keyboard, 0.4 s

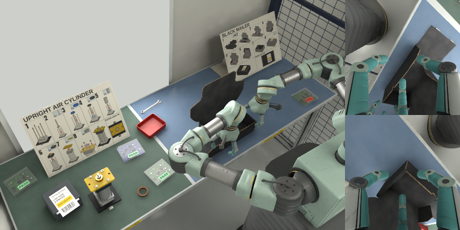R 411 1215 1079, -4 98 17, -67 10 -73, 71, tips 0 -42 145, 38 22 146, -39 22 146. L 246 1194 889, -3 100 7, -99 -2 -11, 71, tips 0 44 147, 38 -22 147, -38 -22 147. Base. Camera 1318, 1 75 67, 100 -2 0

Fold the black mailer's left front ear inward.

R> a32 f37 w28 k5 e6 z2 thumb 0 -2 0 L> a37 f53 s48 i3 j2
